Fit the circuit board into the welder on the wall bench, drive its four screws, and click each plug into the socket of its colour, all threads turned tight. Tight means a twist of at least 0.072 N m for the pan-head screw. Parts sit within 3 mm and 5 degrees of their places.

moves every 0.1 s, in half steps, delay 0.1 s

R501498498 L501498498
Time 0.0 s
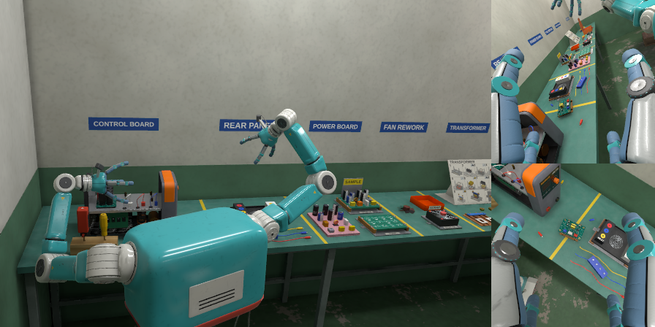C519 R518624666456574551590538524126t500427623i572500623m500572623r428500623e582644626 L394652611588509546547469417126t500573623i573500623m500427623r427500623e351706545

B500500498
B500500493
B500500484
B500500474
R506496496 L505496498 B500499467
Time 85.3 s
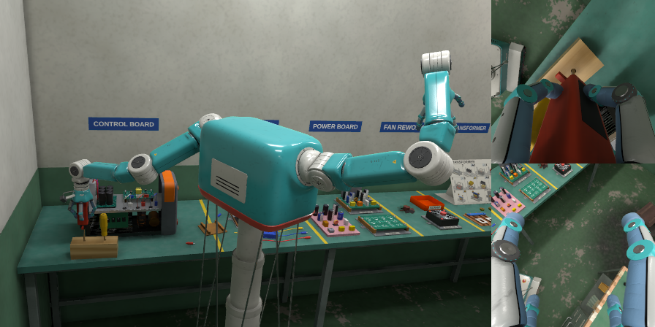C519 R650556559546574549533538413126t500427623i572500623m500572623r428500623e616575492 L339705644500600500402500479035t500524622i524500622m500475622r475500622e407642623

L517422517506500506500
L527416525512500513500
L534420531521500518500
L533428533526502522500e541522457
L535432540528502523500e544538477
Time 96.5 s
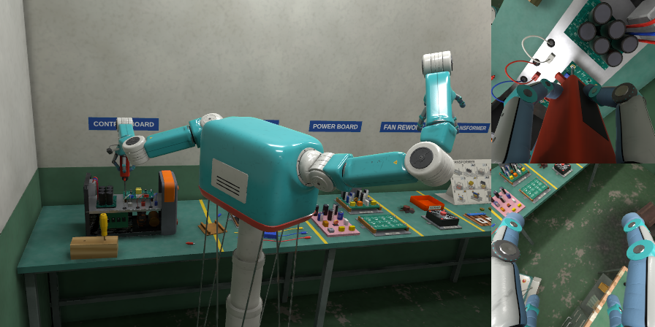C519 R651556559546574549532538413126t500427623i572500623m500572623r428500623e616575492 L367674705500600500402500480035t500523622i524500622m500475621r475500622e397628640

hold
hold
L499516497
hold
hold
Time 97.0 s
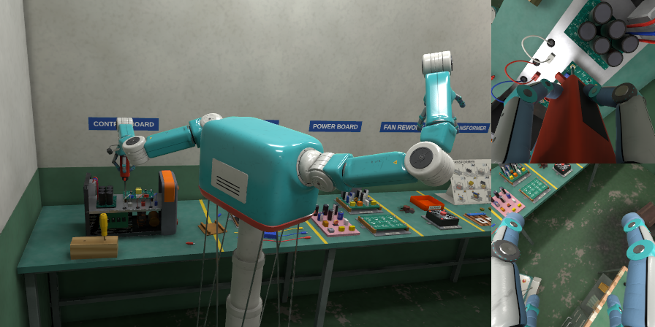C519 R651556559546574549532538413126t500427623i572500623m500572623r428500623e616575492 L367674705500600500402500480035t500523622i524500622m500475621r475500622e397629640

L500516500
L500516500498502499500
hold
L498516499
hold
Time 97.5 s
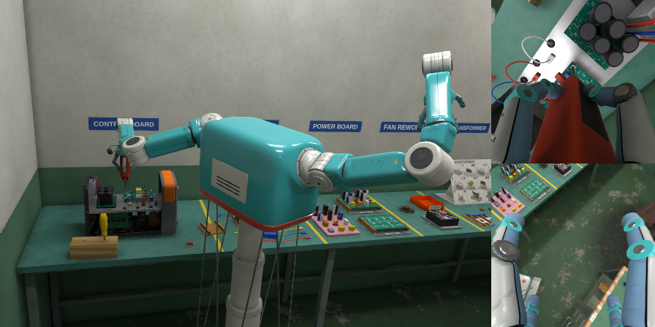C519 R651556559546574549532538413126t500427623i572500623m500572623r428500623e616575492 L367674705499600500402499481035t500523622i524500622m500475621r475500622e397629640

hold
hold
hold
hold
hold
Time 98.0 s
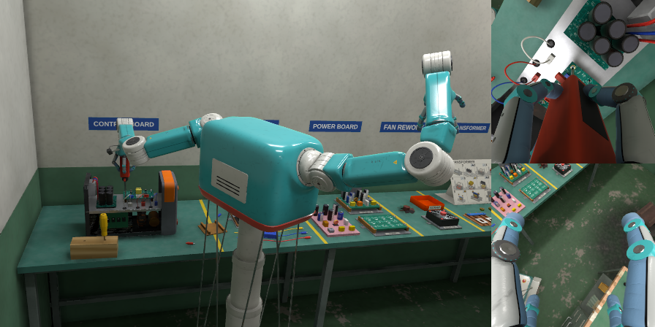C519 R651556559546574549532538413126t500427623i572500623m500572623r428500623e616575492 L367674705499600500402499481035t500523622i524500622m500475621r475500622e397629640

hold
hold
L500514500
hold
hold
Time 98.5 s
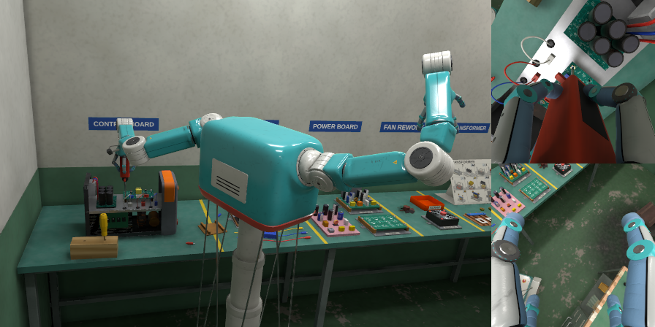C519 R651556559546574549532538413126t500427623i572500623m500572623r428500623e616575492 L367675705499600500402499481035t500523622i524500622m500475621r475500622e397629640

hold
L498514499501502498500
L497498501500500500500
hold
hold
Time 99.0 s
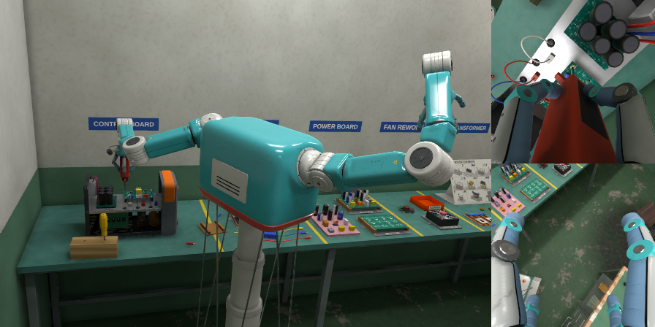C519 R651556559546574549532538413126t500427623i572500623m500572623r428500623e616575492 L367674705500600500402500479035t500523622i524500622m500475622r475500622e397629640

hold
hold
hold
L500496500500500500500
L499490502500498500500
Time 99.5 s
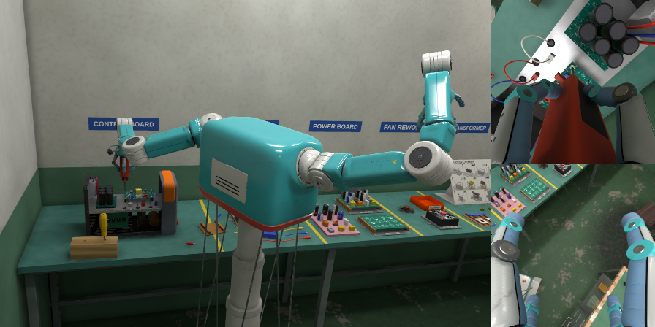C519 R651556559546574549533538413126t500427623i572500623m500572623r428500623e616575492 L367675705500600500402500478035t500524622i524500622m500475622r475500622e397629640

L499478504
L498466512
L492452540
L489442568501506503500
L487474572
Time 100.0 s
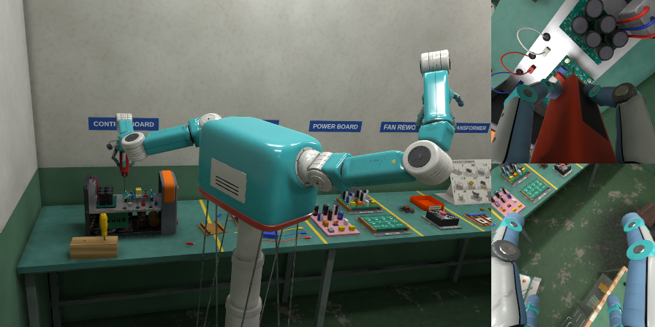C519 R650556559546574549533538413126t500427623i572500623m500572623r428500623e616575492 L365668711500600500403500478035t500524622i524500622m500475622r475500623e396626644

L484498571500504500500
L486506550
L493502525
hold
hold
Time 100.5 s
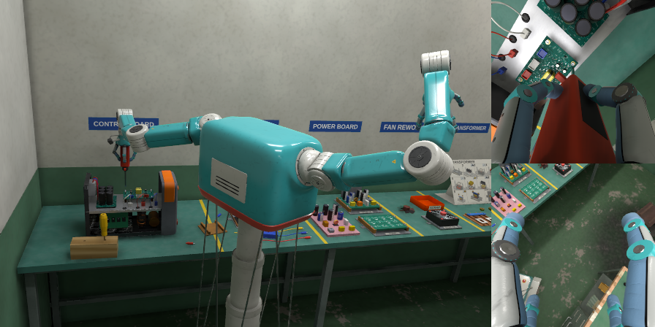C519 R650556559546574549533538413126t500427623i572500623m500572623r428500623e616575492 L362668724500600500402500480035t500524622i524500622m500475622r475500623e395621660

L501496503
hold
L500498500
L501506496
L499514496
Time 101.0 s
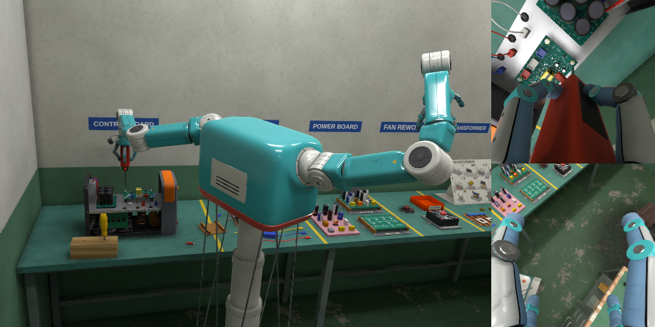C519 R651556559546574549533538413126t500427623i572500623m500572623r428500623e616575492 L362668725500600500402500480035t500524622i524500622m500475622r475500623e396621661

L499514497
L500512500
L501508498
L501508498
L500510500
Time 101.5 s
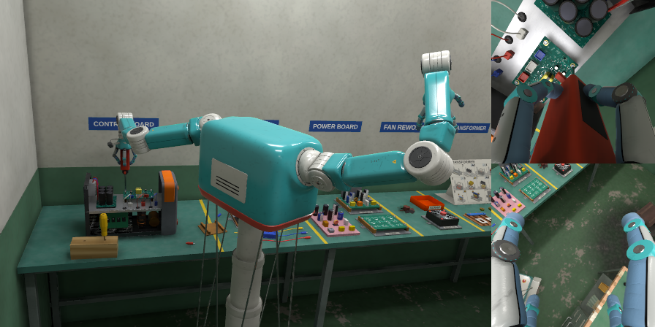C519 R651556560546574549533538413126t500427623i572500623m500572623r428500623e616575492 L362673724500600500402500480035t500524622i524500622m500475622r475500623e396623660

L500514500e505516504
hold
L498514499499500497500
hold
hold
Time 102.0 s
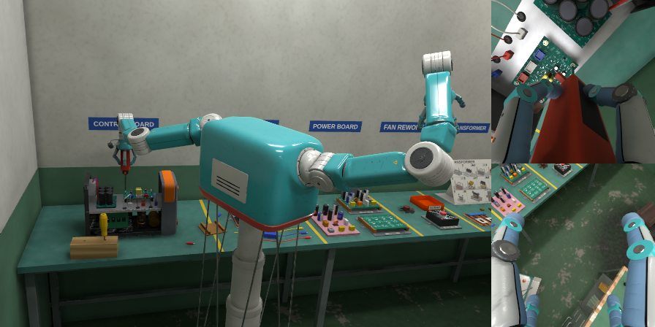C519 R651556559546574549532538413126t500427623i572500623m500572623r428500623e616575492 L362673724500600500402500480035t500523622i523500622m500475622r475500622e397625661

L499514497
hold
hold
L498516499
hold
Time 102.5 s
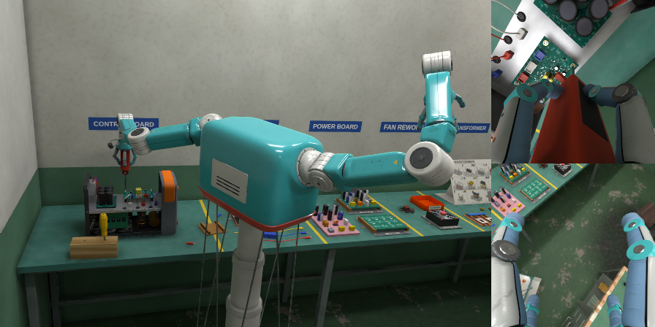C519 R651556559546574549533538413126t500427623i572500623m500572623r428500623e616575492 L362673724500600500402500480035t500523622i523500622m500475622r475500622e397625661

hold
hold
L499514497501502498500
L499514497
hold
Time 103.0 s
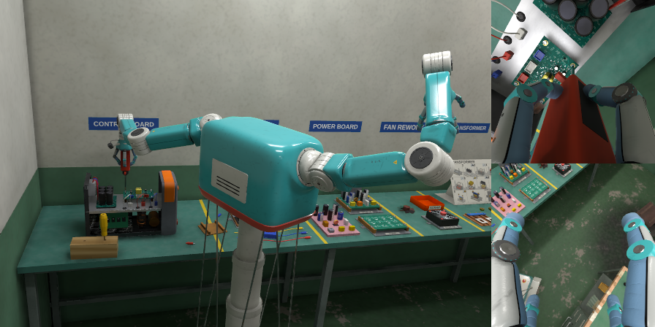C519 R651556559546574549532538413126t500427623i572500623m500572623r428500623e616575492 L363674724500600500402500481035t500523622i523500622m500475622r475500622e397625661

L498514499
hold
L498514499
hold
L498514499
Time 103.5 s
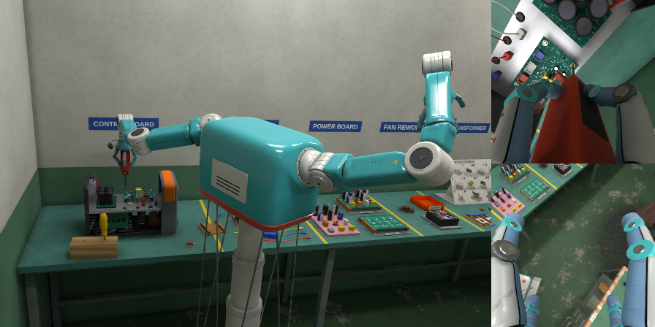C519 R651556559546574549532538413126t500427623i572500623m500572623r428500623e616575492 L362674724500600500402500481035t500523622i523500622m500475622r475500622e397625661

hold
L498514499
hold
L498514499
hold
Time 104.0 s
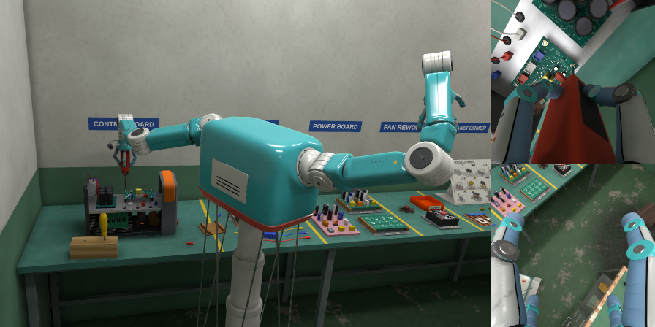C519 R651556559546574549532538413126t500427623i572500623m500572623r428500623e616575492 L362674724500600500402500481035t500523622i523500622m500475622r475500622e397625661

hold
L498514499
hold
L501514498
hold
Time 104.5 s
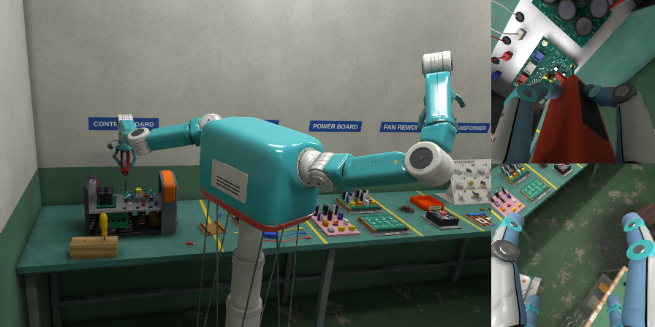C519 R651556559546574549532538413126t500427623i572500623m500572623r428500623e616575492 L362674724500600500402500481035t500523622i523500622m500475622r475500622e397625661

L498512499
L498512499500502500500
hold
hold
L497498503500500500500
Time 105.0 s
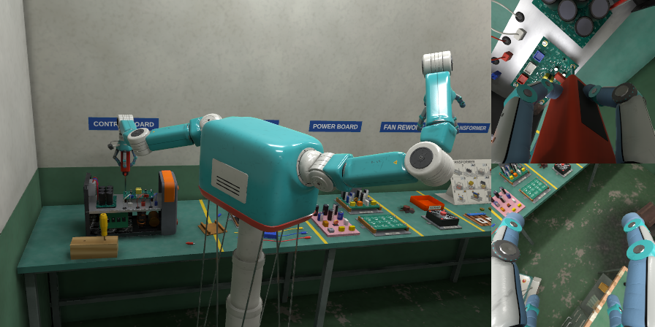C519 R651556559546574549532538413126t500427623i572500623m500572623r428500623e616575492 L363675724499600500402499481035t500523622i524500622m500475622r475500622e397626660

hold
hold
hold
hold
L501496503500500500500
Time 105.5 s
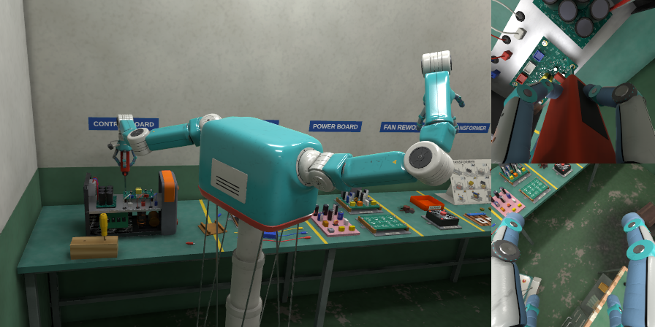C519 R651556559546574549533538413126t500427623i572500623m500572623r428500623e616575492 L362675724499600500402499479035t500523622i523500622m500475622r475500622e397625660

L501490503500498500500
L506478502
L513462505502502501500
L540446512
L571444515500504500500
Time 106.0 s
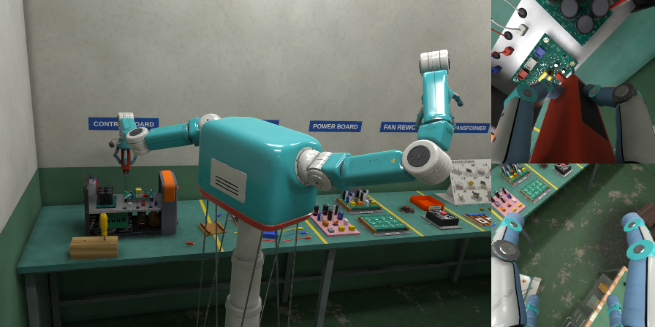C519 R650555560546574549533537413126t500427623i572500623m500572623r428500623e616575492 L364670726499600500402499478035t500523622i524500622m500475622r475500622e396624660

L588472521
L594496529499504497500e509524510
L588508527
L574508520501502498500
L550504514
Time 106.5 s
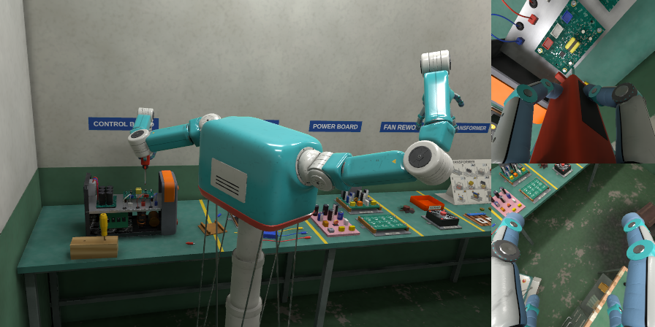C519 R650556560546574549533538413126t500427623i572500623m500572623r428500623e616575492 L387667732500600500402500481035t500523622i524500622m500475622r475500622e397627661

L527502507
L509500503
hold
hold
hold
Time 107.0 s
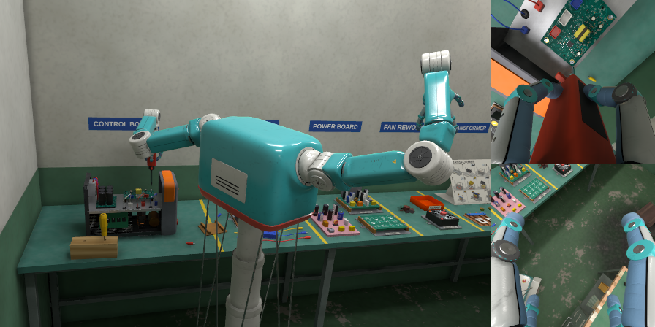C519 R650556560546574549533538413126t500427623i572500623m500572623r428500623e616575492 L393668733500600500402500481035t500523622i524500622m500475622r475500622e398629662

L499506496
L499516491
L499516491
L499512496
L501510498
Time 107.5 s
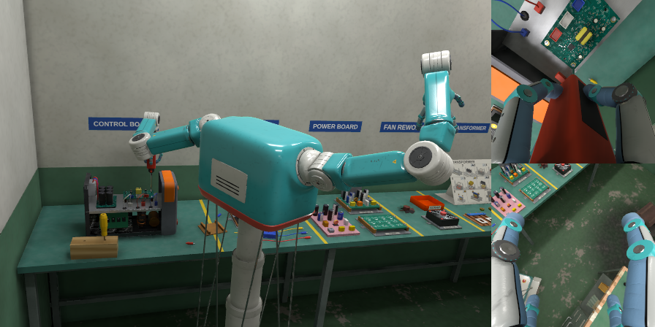C519 R650556559546574549533538413126t500427623i572500623m500572623r428500623e616575492 L392671732500600500402500481035t500523622i524500622m500475622r475500622e398630661

L500510500
L498512499
L501514498
L501516498
L498516499
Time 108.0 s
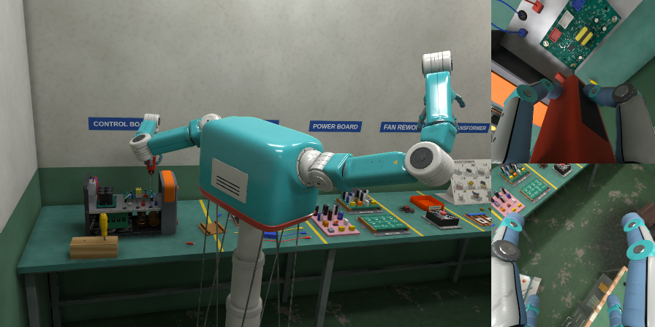C519 R651556559546574549532538413126t500427623i572500623m500572623r428500623e616575492 L393673732500600501402500481035t500523622i524500622m500475622r475500622e399631661

hold
L498516499498500499500
hold
L498516499
hold
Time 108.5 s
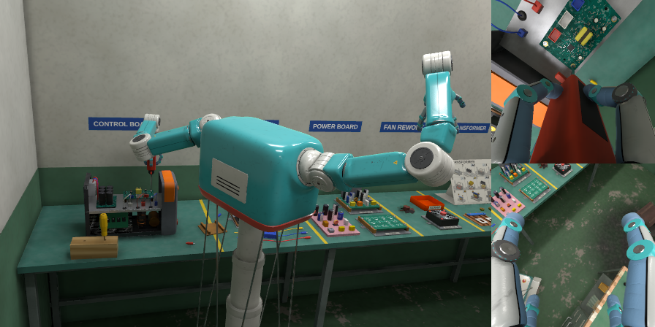C519 R651556559546574549533538413126t500427623i572500623m500572623r428500623e616575492 L393673732500600501402500482035t500523622i523500622m500475622r475500622e399631661

L498516499
hold
L498516499
hold
L498516499
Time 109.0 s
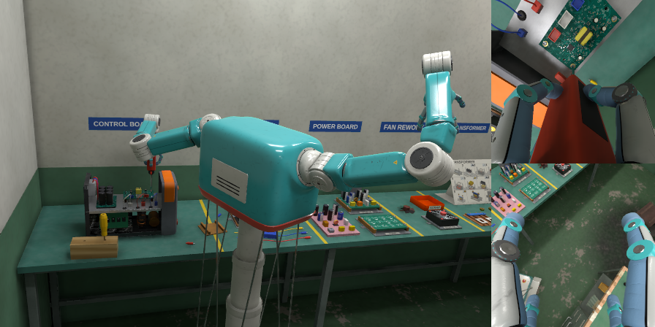C519 R651556559546574549532538413126t500427623i572500623m500572623r428500623e616575492 L393674732500600501402500482035t500523622i523500622m500475622r475500622e399631661

hold
hold
L498516499499502497500
hold
hold
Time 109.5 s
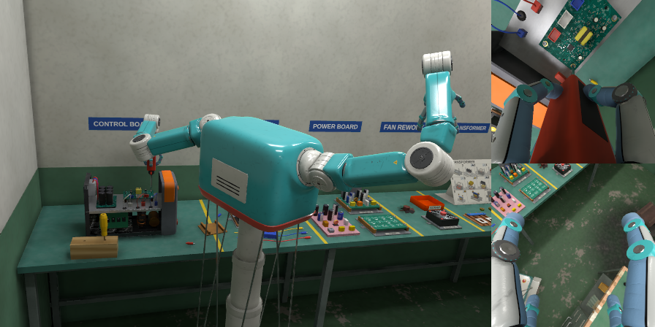C519 R651556559546574549532538413126t500427623i572500623m500572623r428500623e616575492 L393674732500600501402500483035t500523622i523500622m500475622r475500622e399632661

L498516499
hold
L499516497
hold
hold
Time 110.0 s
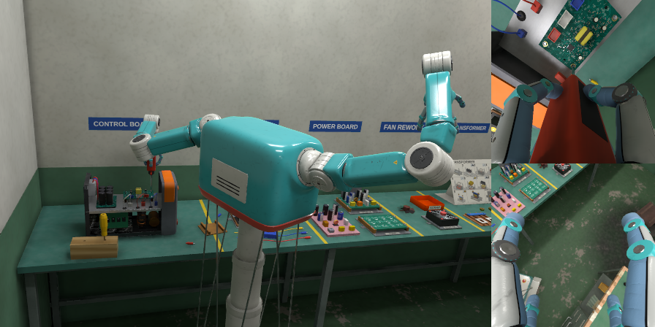C519 R651556559546574549532538413126t500427623i572500623m500572623r428500623e616575492 L393674732500600501401500483035t500523622i523500622m500475622r475500622e399632661

L498516499
L498516499498500499500
hold
hold
hold
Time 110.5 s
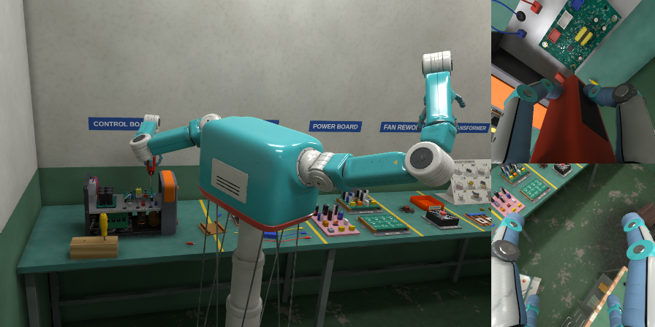C519 R651556559546574549532538413126t500427623i572500623m500572623r428500623e616575492 L393674732500600501401500483035t500523622i523500622m500475622r475500622e399632661

hold
hold
hold
L500514500
L499498502500500500500
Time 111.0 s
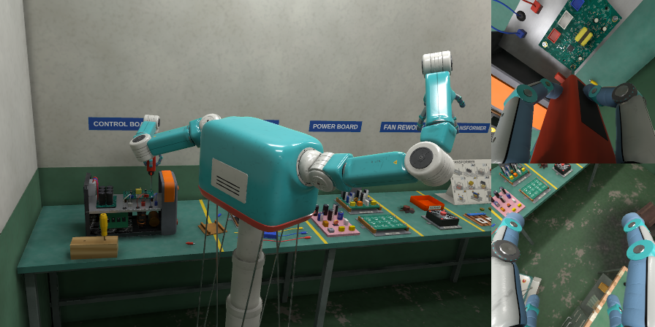C519 R651556559546574549532538413126t500427623i572500623m500572623r428500623e616575492 L392675732500600501402500482035t500523622i524500622m500475622r475500622e399632661

hold
hold
hold
hold
L499496502500500500500
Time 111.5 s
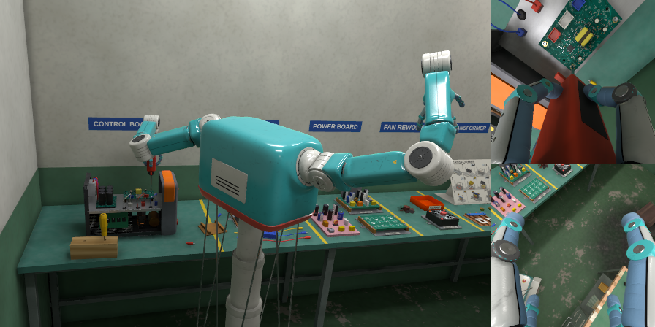C519 R651556559546574549533538413126t500427623i572500623m500572623r428500623e616575492 L392674732500600500402500480035t500523622i524500622m500475622r475500622e399632660

L498490499500498500500
L496478494
L493464485502500501500
L484442462510500501500
L476430436516502502500
